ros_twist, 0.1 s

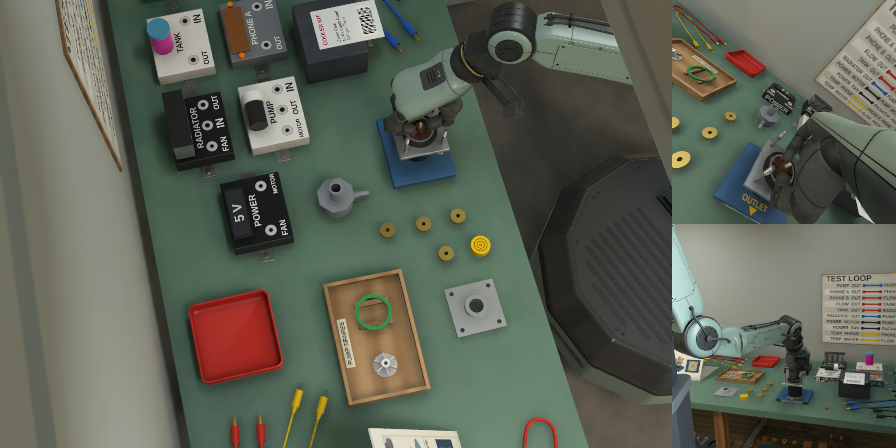R 517 -363 81, 0 0 -100, 92 -40 0, 7, tips 22 37 129, 24 72 131, 8 54 76, -13 51 68. Base. Camera 1051 163 1591, -20 -29 -94, -83 56 1

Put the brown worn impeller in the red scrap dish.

twist: {linear: {x: 0.001, y: 0.000, z: 0.011}, angular: {x: 0.00, y: 0.00, z: 0.00}}
gripper: {position: 0.000}
thumb: {thumb_x: 0.000, thumb_y: 0.000, thumb_z: 0.000}
index: {index_x: 0.000, index_y: 0.000, index_z: 0.000}
middle: {middle_x: 0.000, middle_y: 0.000, middle_z: 0.000}
ring: {ring_x: 0.000, ring_y: 0.000, ring_z: 0.000}
cmd_vel: {linear: {x: 0.000, y: 0.000}, angular: {z: 0.00}}
